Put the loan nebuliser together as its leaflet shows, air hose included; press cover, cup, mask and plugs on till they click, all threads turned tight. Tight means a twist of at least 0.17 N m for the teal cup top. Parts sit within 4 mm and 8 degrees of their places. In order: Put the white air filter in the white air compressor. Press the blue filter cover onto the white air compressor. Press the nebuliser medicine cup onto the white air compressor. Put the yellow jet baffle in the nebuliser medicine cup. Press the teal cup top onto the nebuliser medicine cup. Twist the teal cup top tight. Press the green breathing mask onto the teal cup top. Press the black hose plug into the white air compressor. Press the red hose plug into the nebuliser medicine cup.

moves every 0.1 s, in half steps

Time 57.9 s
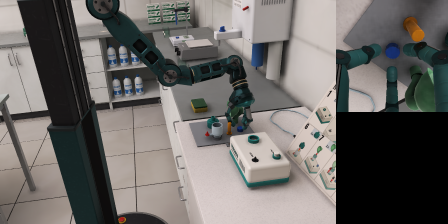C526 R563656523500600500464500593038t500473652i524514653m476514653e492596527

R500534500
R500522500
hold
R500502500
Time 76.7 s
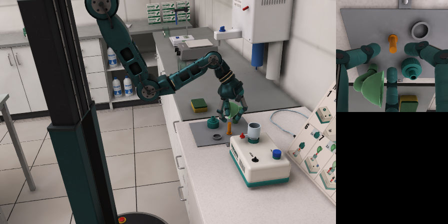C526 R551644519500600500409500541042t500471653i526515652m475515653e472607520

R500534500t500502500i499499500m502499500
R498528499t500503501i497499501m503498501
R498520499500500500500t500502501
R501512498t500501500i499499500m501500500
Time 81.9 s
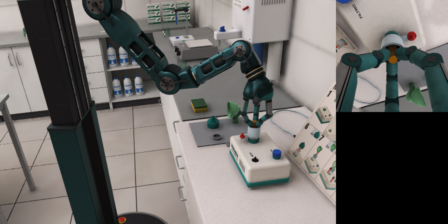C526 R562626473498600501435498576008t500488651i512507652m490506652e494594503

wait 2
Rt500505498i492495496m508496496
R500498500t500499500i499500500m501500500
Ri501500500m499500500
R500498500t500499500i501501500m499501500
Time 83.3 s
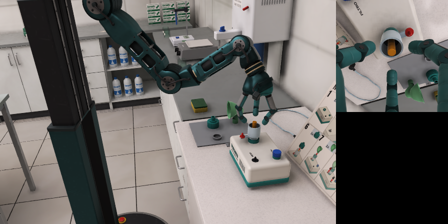C526 R562621475498600501434498575059t500462652i533519652m468518652e494593504

R465504585500486500500
R459526600500484500500
R458538606500484500500
R458540606500484500500
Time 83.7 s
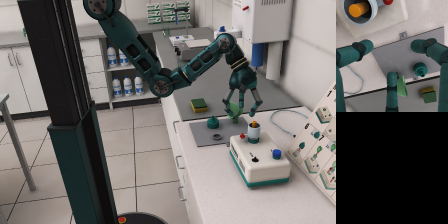C526 R554624494499600500426499568063t500460652i535520652m466520652e485601513

R457540604500484500500
R457540604502484501500
R457540604502482501500
R459540604501482498500
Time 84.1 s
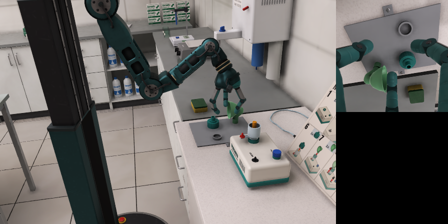C526 R546632513499600500420499560063t500460652i535520652m466520652e473606521

R461544601501484498500
R462548592500486500500
R472556566502490501500
R485560537502494501500
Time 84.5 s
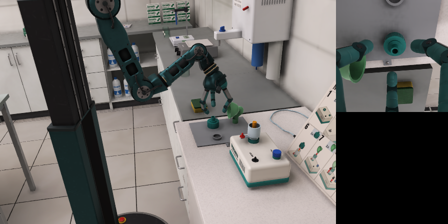C526 R537642534500600499413500550063t500460652i535520652m466520652e464609525

R494548515
R499528504
R500512500
hold
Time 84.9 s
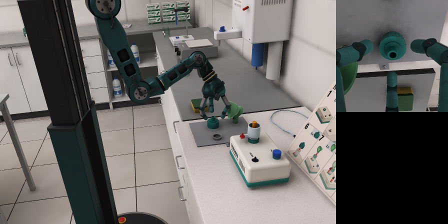C526 R537649536500600500413500549063t500460652i535520652m466520652e461610524

hold
hold
R501512498
R501526498
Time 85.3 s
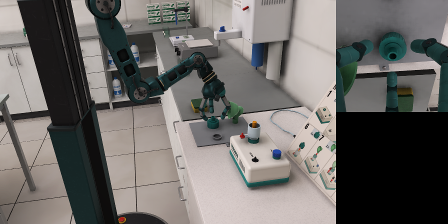C526 R537650536500600500413500549063t500460652i535520652m466520652e461610524

R500540500
R500542500
R500534500
R500522500
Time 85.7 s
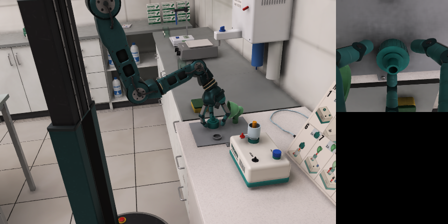C526 R537659536500600500413500549063t500460652i535520652m466520652e460610524

hold
hold
hold
R500500500t500505500i496498500m504498500
hold
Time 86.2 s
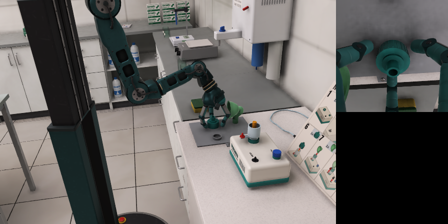C526 R537659536500600500413500549062t500461652i534520652m466520652e460610524

Ri496498500m504498500
Rt500504500i496498500m504498500
Rt500504500i496498500m504498500
Rt500504500i496498500m504498500
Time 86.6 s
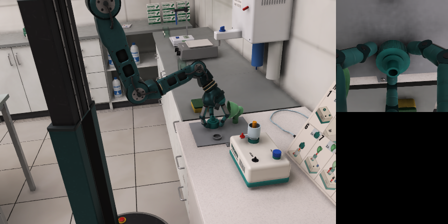C526 R537659536500600500413500549050t500467652i529517652m471517652e460610524

Rt500504500i496498500m504498500
Rt500504500i496498500m504498500
Rt500501499i497499499m502499499
Rt500505498i492495497m508495497
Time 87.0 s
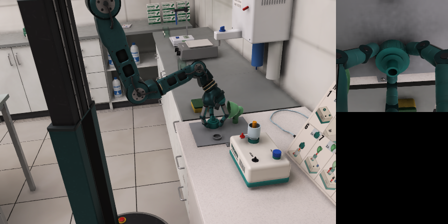C526 R537659536500600500413500549046t500469652i527516653m473516653e460610524

Rt500510496i486492494m514492494
Rt500512496i484491494m515491494
R500492500
R501480498
